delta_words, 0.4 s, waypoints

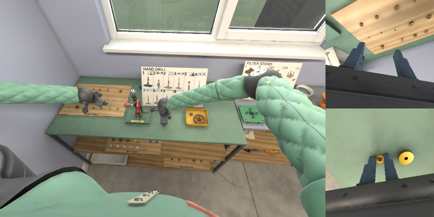R 13 883 548, 0 100 0, 5 0 100, 18. L -406 726 629, 4 83 56, -79 -32 53, 60. Base. Camera 895, 0 79 61, 100 0 0

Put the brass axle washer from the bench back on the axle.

R left 4 up 20 away 2 tipleft 6 close 5 L away 1 tipaway 0 B500500500
